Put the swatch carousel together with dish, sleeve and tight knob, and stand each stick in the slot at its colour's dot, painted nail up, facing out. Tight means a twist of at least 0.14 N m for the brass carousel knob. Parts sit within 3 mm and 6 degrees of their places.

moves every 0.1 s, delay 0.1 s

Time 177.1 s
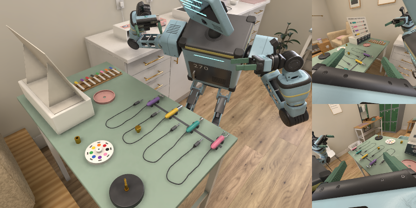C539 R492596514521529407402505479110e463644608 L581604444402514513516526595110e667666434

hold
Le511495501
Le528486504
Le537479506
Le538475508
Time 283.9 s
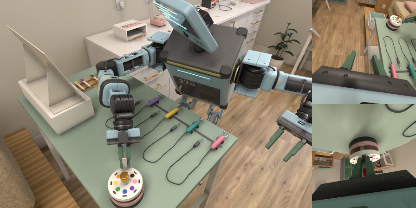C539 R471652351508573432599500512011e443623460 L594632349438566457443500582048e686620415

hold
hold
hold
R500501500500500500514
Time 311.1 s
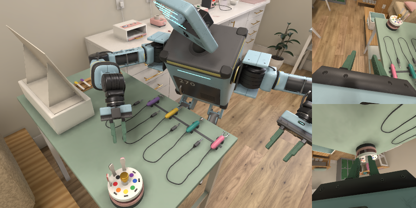C539 R464643375513574434598498518024e429620480 L594632348438566457443500582048e686620415

R478493560503502492500
R477493560504504490500
R476495560506509486500
R475497559507514481500
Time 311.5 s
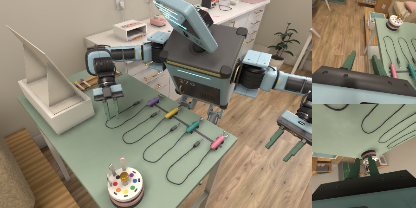C539 R454639401520574435598487515024e421622505 L594632348438566457443500582048e686620415

R473498559509520477500
R473499559511523474500
R472501558512525472500
R471502558512526472500
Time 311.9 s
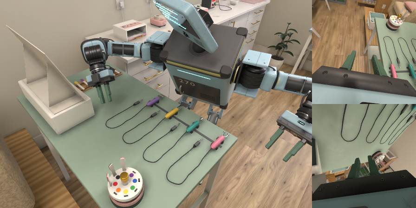C539 R443638426526574438589457486024e421622532 L594632349438566457443500582048e686620415

R470504557513525473500
R469505556514525473500
R468507555515525473500
R467509555515525474500e518499532
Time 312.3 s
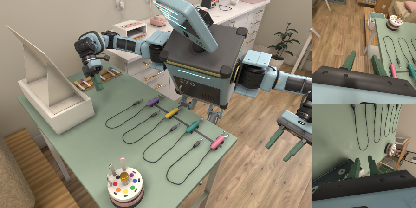C539 R430639451533573440553433448024e429621555 L594632349438566457443500582048e686620415

R466510554516525474500
R466511552516525474500
R465514551517525475500
R464516552518525475500
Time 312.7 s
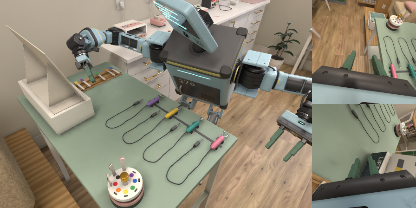C539 R416643474540572443502437422024e436620567 L594631349438566457443500582048e686620415

R464517550518524475500
R464518548519523476500
R466518543518521479500
R470517537516519482500
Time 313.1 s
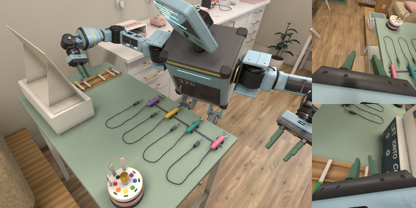C539 R401650496546570446453467418024e438618569 L594631349438566457443500582048e686620415

R480516526513515486500
R489515514510512489500
R495512505507508493500
R498508501504504497500
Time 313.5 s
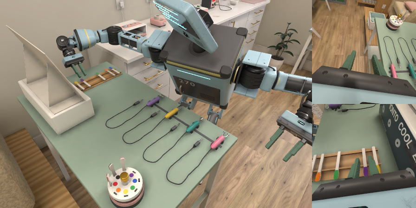C539 R392657508550569447430495429024e435619565 L594632349438566457443500582048e686620415

hold
hold
R500500500500500500500
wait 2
R503506497
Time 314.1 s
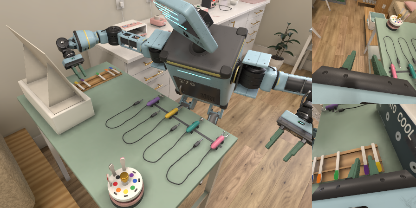C539 R391658509550569448428500431024e435619565 L594632348438566457443500582048e686620415

R506511494
R507514494
R506513495
R503511497e500504501
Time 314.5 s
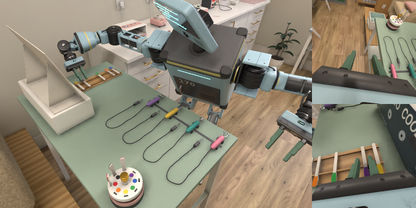C539 R393662507550569448428500431024e435618565 L594632348438566457443500582048e686620415

R501508499
R500504500
hold
hold
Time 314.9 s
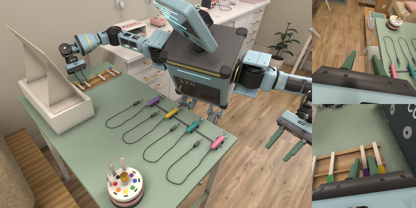C539 R394666506550569448428500431024e435619566 L593632349438566457443500582048e686620415

R500500500500501499476
hold
R500500500500500500500
hold
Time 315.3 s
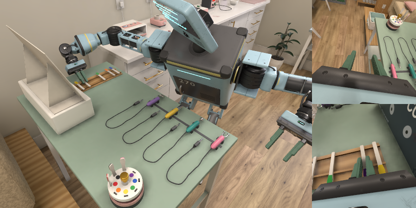C539 R394666506550569447427500432012e435619566 L594632349438566457443500582048e686620415

hold
hold
R500489500
R502479497
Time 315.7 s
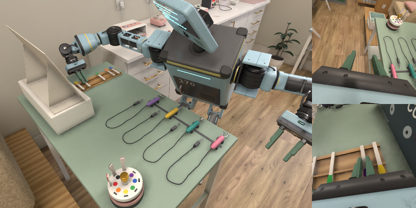C539 R394666506550569447427500431011e435619566 L594632349438566457443500582048e686620415

R510477484500502503500
R519481469500503505500
R526484457500504506500
R530487450500506507500
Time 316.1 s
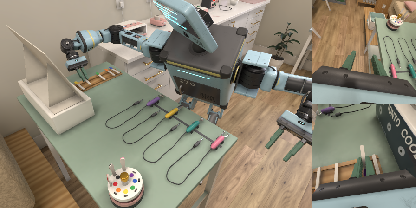C539 R399657497545571446425497434011e438618568 L594632349438566457443500582048e686620415

R532488448500506508500
R533488447499505508500e498502498
R533489447498502510500e492505491
R532489447496498514500e487506483
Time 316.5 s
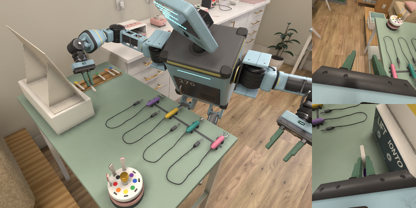C539 R413652474532576443421488439011e438617569 L594632349438566457443500582048e686620415

R532489447495492518500
R532490448494488521500
R532490448494486523500
R532490447495484524500
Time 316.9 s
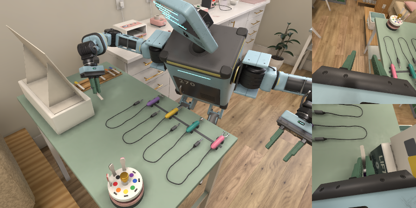C539 R427647452518579441437463432011e431620559 L594632348438566457443500582048e686620415

R532490447497484524500
R531490447497485524500e480509435
R531490447498484524500e485505430
R532491447499484524500e492501424
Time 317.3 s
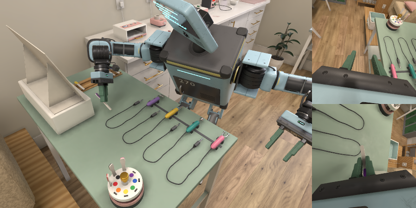C539 R441643429503580440471443423011e422625535 L593631348438566457443500582048e686620415

R532492448500485524500e499497425
R533492447501484524500
R533492447502484524500
R532493448503485524500
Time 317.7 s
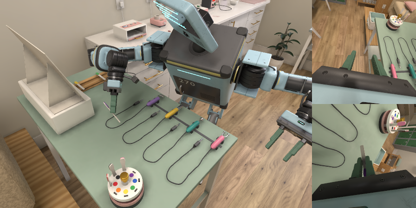C539 R455640406490580440511441420011e421624502 L594632348438566457443500582048e686620415

R532493448504485524500
R532493448505485524500
R532494448507485524500
R532494448508485523500
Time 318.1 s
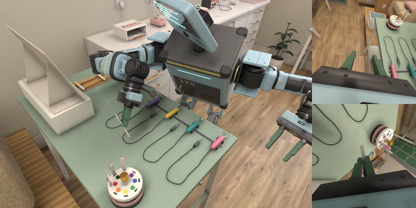C539 R469637383475577442548458423011e433617473 L593632348438566457443500582048e686620415

R532495449508485523500
R529496450508486522500
R518499456507488517500
R506502462506490513500
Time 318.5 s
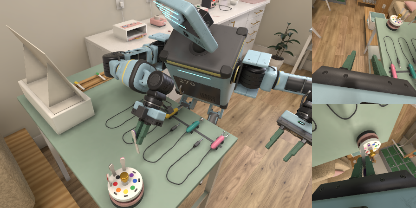C539 R482635361461574445572487432011e454609452 L594632348438566457443500582048e686620415

R492507469504493508500
R485511476502495504500
R488513486501497501500
R494513495
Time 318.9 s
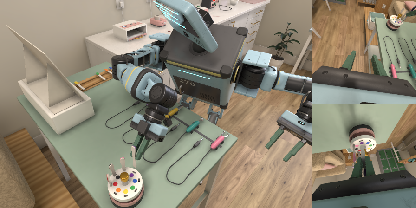C539 R480638349459572445579499439011e465608445 L594632348438566457443500582048e686620415

R498509499
R499503500500500500500
hold
hold
hold
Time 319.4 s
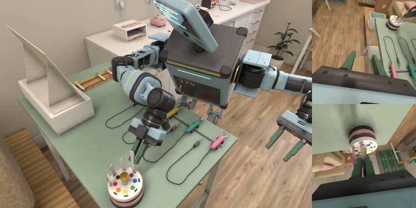C539 R479641349459572445580499440011e464610445 L594632349438566457443500582048e686620415

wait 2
R500504501
R501508501
R501509500501501500500
R500507500
R500504500500500500500
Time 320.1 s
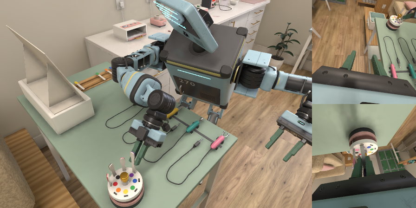C539 R479643349459573445579499439011e464611444 L593632349438566457443500582048e686620415

hold
hold
hold
R500506500
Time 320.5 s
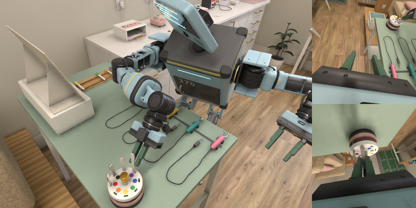C539 R479644349459573445579499439011e464611444 L594632349438566457443500582048e686620415

R500513500
R500516500
R500515500
R500512500
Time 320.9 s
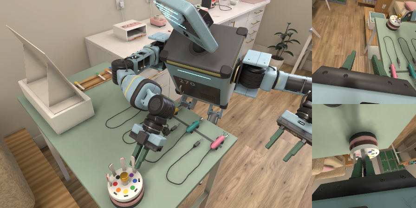C539 R479648349458573445579499439011e464614444 L594632348438566457443500582048e686620415

R500508500500499500500
R498504502500493500500
R495502504500486500500
R492500504500482500500
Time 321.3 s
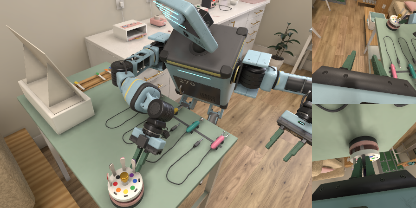C539 R479652349461573444582500442011e462616445 L594632348438566457443500582048e686620415

R492500503500482500500
R493500502501482500500
R494500502501482499500
R493500502500482499500
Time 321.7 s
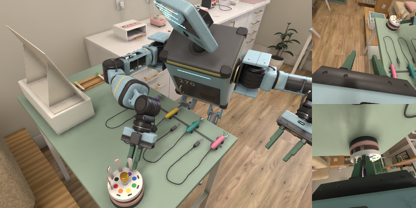C539 R476652350477572435594500466011e452617452 L594632349438566457443500582048e686620416

R492501501500482500500
R493501501501482500500
R493500500501482500500
R493500500500482500500
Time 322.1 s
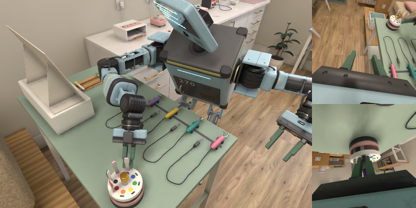C539 R473652351495573432600500492011e445619458 L594632349438566457443500582048e686620416

R493500499500483500500
R495501499500489500500
R499503500
hold
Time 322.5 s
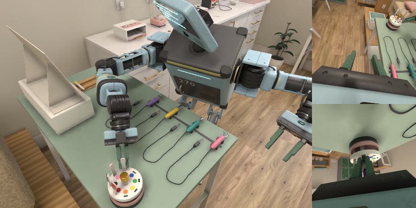C539 R470652351511573432599499515011e442621460 L593632349438566457443500582048e686620415

R500501500
hold
hold
R500501500500500500514
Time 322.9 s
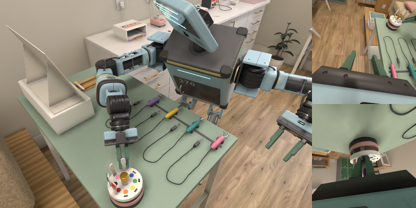C539 R470653351511573432599500515011e442621460 L594632349438566457443500582048e686620415

R500501500500500500511
hold
hold
hold
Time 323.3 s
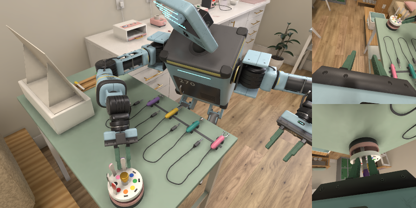C539 R470653351511573432599499515022e442622460 L594632348438566457443500582048e686620415

hold
hold
hold
R498494510
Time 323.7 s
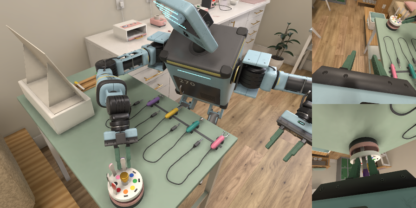C539 R470653351511573432599499515022e442621460 L594632349438566457443500582048e686620415

R496487521500500500505
R494482532
R493481541501499499497
R489484552501498498500
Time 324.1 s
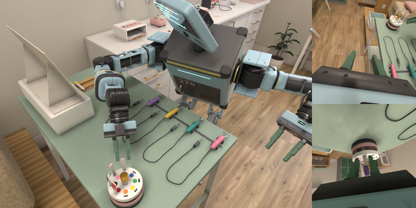C539 R469648359511572432599500515027e437619467 L594632348438566457443500582048e686620416

R487488560501497497500
R487490563501497497500
R487491563501497496500
R487493563502498495500
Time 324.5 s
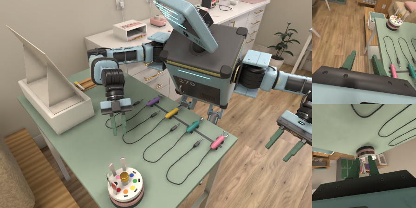C539 R464642383515572433598496518024e425618488 L593632349438566457443500582048e686620416

R486494564503501493500e489499563
R487496565505507487500
R487497564507514481500
R487498564509519477500
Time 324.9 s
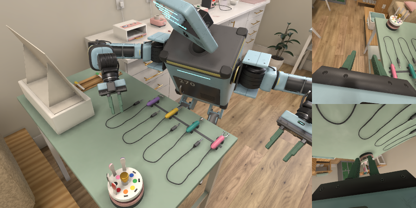C539 R458639410522572434598484515024e420619515 L594632349438566457443500582048e686620415

R487499564510521475500
R487500565511522474500
R486501564511522474500
R486503564512522474500
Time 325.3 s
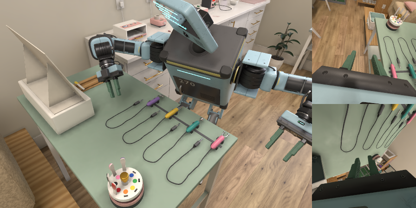C539 R452638438528572436586452482024e424621544 L594632349438566457443500582048e686620415

R487504564513522474500e536504561
R487505564513522475500e541505556
R487506564513522475500e544505550
R486507563514522475500
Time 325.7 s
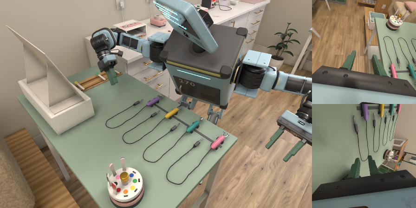C539 R447640465534571439552431449024e440622571 L594632348438566457443500582048e686620415

R486508563515522475500
R486510563515521476500
R487511563515521476500
R486513564516521476500e536489519
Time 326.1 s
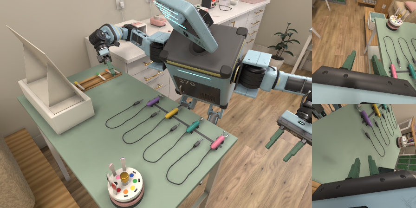C539 R441643492540570441506433426024e458622588 L594632349438566457443500582048e686620416

R486514563517521477500e529488513
R486516563517521477500
R486516562517520478500
R487517561517519479500
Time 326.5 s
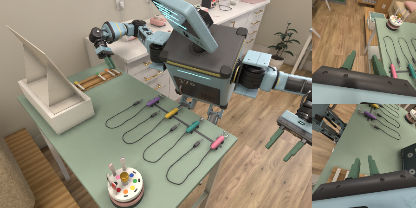C539 R435649519546568443462457418024e472617594 L594631349438566457443500582048e686620415

R488517555516518480500
R492516539514515484500
R495515523511512488500
R498512510507508493500
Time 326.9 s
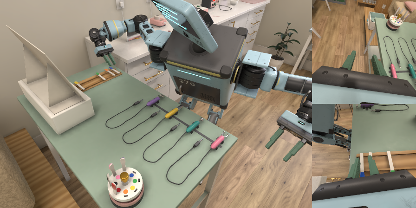C539 R431656542551567445434490426024e474610594 L594631349438566457443500582048e686620415

R499508503504505496500
hold
R499501500501500500500
hold
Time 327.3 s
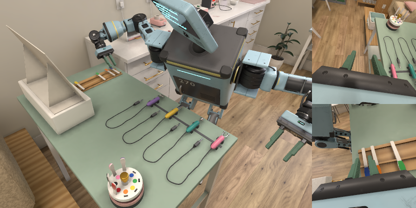C539 R430660544551567446427500431024e474609594 L594632348438566457443500582048e686620415

hold
hold
R502505498
R504510496
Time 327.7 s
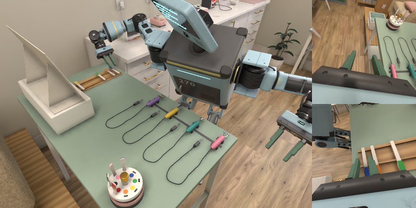C539 R430660544551567446427500431024e474608594 L594632349438566457443500582048e686620415

R503512497
R501511499
R500509500e499507501
R500508500
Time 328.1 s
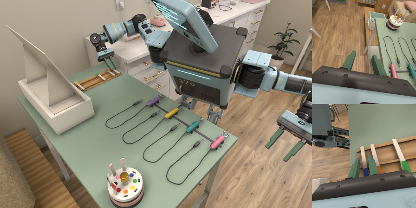C539 R431665543551567446427500431024e473610594 L594632348438566457443500582048e686620415

hold
R500502500
R500500500500500500476
hold
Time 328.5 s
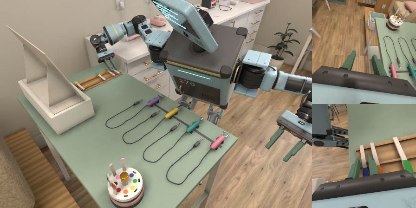C539 R431666543551567446427500431024e473611594 L594632348438566457443500582048e686620415

hold
hold
hold
hold
R501489500
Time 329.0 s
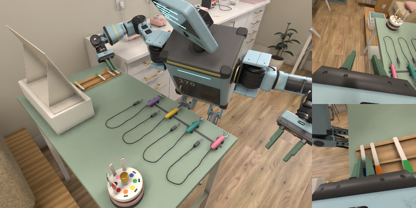C539 R431666543551567446427500431011e473611594 L594632349438566457443500582048e686620415

R501479496499499501500
R503478480497496506500
R506482462494493512500
R508486448491491516500
